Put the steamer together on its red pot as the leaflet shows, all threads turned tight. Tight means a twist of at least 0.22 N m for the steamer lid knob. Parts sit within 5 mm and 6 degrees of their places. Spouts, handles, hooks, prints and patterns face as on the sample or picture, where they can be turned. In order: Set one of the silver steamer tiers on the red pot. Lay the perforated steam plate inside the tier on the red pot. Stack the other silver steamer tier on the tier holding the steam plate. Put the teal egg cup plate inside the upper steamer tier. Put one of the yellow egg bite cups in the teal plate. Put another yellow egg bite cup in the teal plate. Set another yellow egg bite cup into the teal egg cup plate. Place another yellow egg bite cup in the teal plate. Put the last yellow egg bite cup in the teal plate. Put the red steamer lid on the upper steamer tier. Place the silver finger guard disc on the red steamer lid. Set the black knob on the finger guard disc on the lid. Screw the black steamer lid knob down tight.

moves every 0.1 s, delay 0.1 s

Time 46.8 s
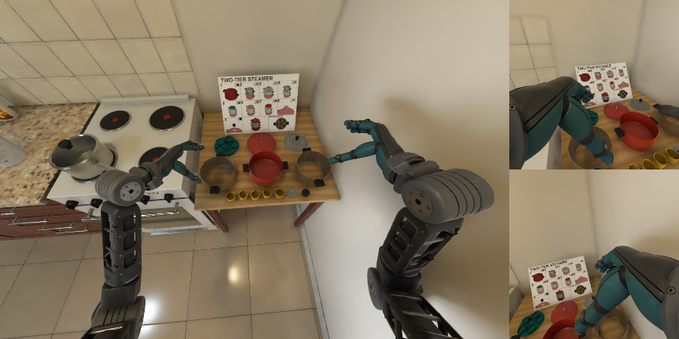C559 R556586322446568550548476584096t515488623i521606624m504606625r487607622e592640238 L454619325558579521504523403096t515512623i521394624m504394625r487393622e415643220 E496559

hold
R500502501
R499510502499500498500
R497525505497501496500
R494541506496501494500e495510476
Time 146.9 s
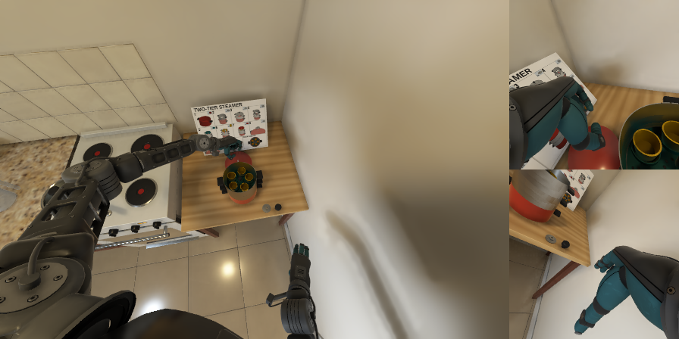C563 R542690245520598509523486596096t515488623i521606624m504606625r487607622e540630128 L479687368538592487443512418014t517474606i517433608m506457574r490460566e394606294 E525563

L495525518492485494500t500500499i500502499m500500501r500500501
L496529520492485494500t500497499i500503499m500500499r500500499
L496529520492485494500t500499501i499498501m500500501r500500501
L496526517493487495500i500498501
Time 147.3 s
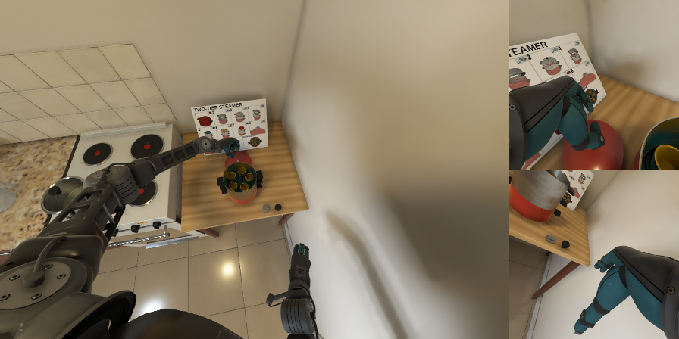C563 R542690245520598509523486596096t515488623i521606624m504606625r487607622e540630128 L478695375548587485461506408012t517473605i518436607m506457574r490460566e402614293 E525563

L497521513495491497500
L499512507498495499500
L500504503
hold
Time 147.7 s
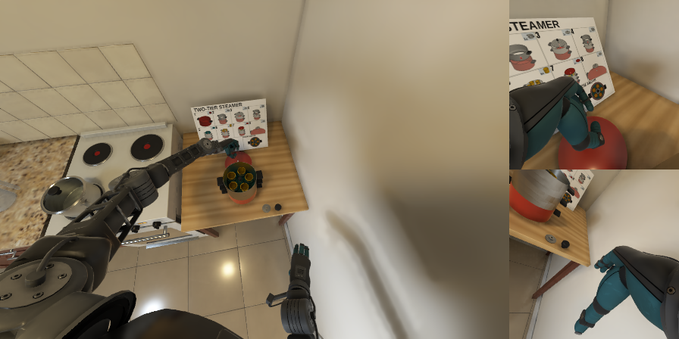C563 R543690245520598509523486596096t515488623i521606624m504606625r487607622e540630128 L477704380554583486474500403012t517472607i518434608m506457574r490460566e412620293 E525563

L500500500500500500500
hold
R500505500e500505500 L500505500e499503501
R500513500e500513500 L500513500e499511502
R500521500e499520500 L500521500e501520500
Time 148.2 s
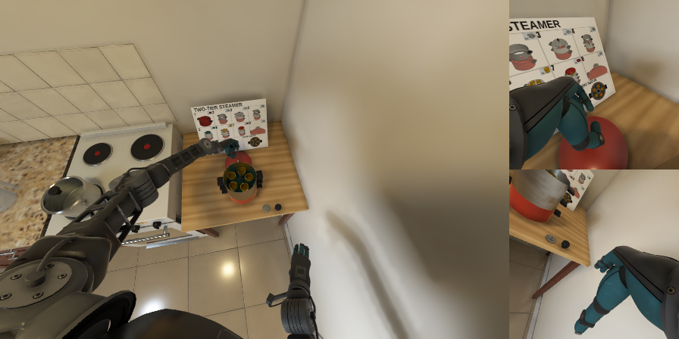C563 R542691245520598509523486596096t515488623i521606624m504606625r487607622e540631128 L477705380554583486474500403012t517472607i518434608m506457574r490460566e413620293 E525563

R500526500e499522501 L499526500e504525499
R500526500e499522501 L500526500e505524499
R500523500e500521500 L500524500e502522500
R500520500e500521500 L500521500e500521500
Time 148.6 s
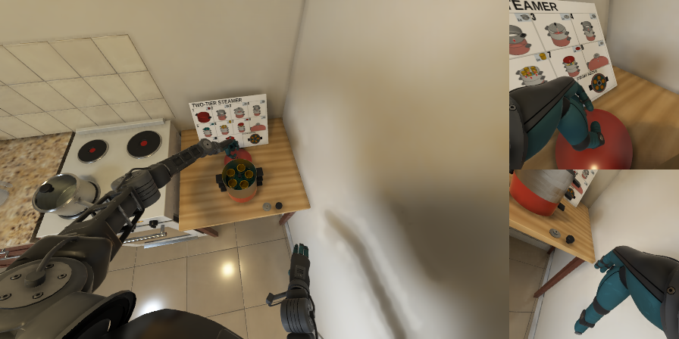C563 R542692244520598509524486596096t515488623i521606624m504606625r487607622e538630127 L478706380554583485473500404012t517472607i518434608m506457574r490460566e414620293 E525563

R500517500e501521499 L499517501e495519501
R500509500e501515499 L500509500e492512501
hold
hold
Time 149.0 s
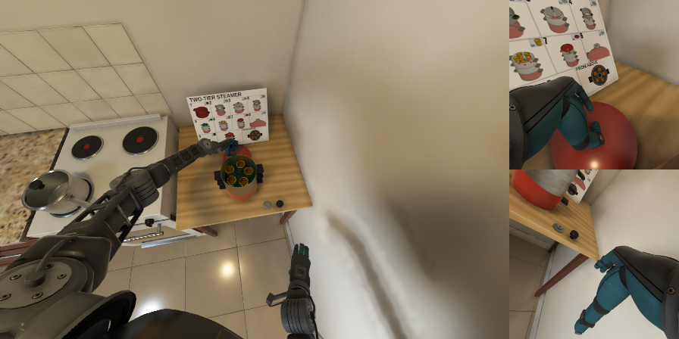C563 R545691244520598509523486596096t515488623i521606624m504606625r487607622e543631126 L479705378554583486475500403012t517472607i518434608m506457574r490460566e415620291 E525563

hold
hold
L500503500t500497500i500502500
L500505500t500497499i500503499m500500499r500500499
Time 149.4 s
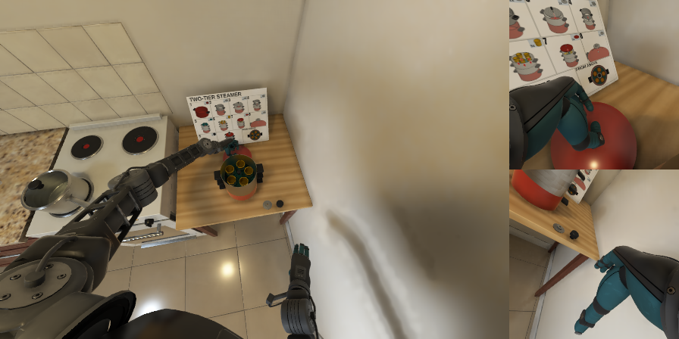C563 R545690244520598509523486596096t515488623i521606624m504606625r487607622e543630126 L479704378554583486475500403012t517472607i518434608m506457574r490460566e415619291 E525563

L500509500t501499500i500501500m500499500r500501500
L500512500t500498499i500502499m500500499r500500499
L501513499t500501500i500500501m500500501r500500501
L501512499t500499499i500502499m500500499r500500499
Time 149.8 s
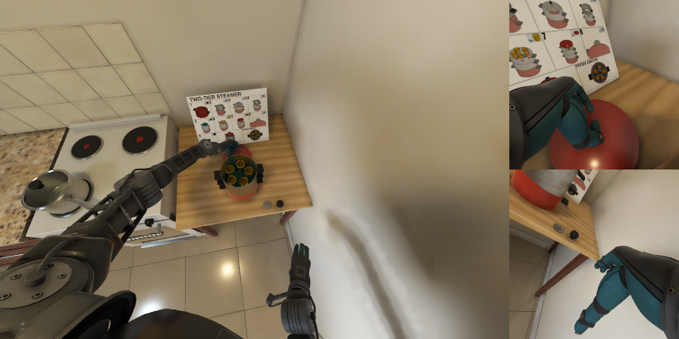C563 R545690244520598509523486596096t515488623i521606624m504606625r487607622e543630126 L479707379554583486475500403009t518470606i518436608m506457574r490460566e419621291 E525563

Lt500500501i500500501m500500501r500500501
L500502500
hold
hold
